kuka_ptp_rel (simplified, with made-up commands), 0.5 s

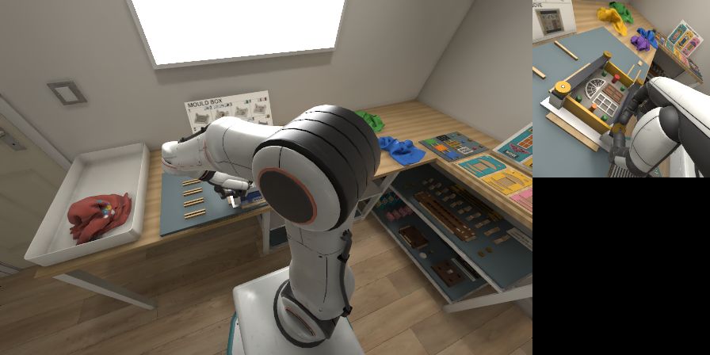R joints -30 6 117 -61 91 103, 478 91 84, 1 1 -100, 8 -100 0, 7, tips 25 46 155, 26 85 157, 9 64 89, -15 61 79, -31 60 72. Torso joints 403. Base. Camera 16 131 669, 64 -23 -73, -34 -94 0

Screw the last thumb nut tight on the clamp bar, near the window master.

PTP_REL {A1 10.89, A2 14.80, A3 -19.89, A4 12.89, A5 27.84, A6 26.21}
GRIP(0.0)
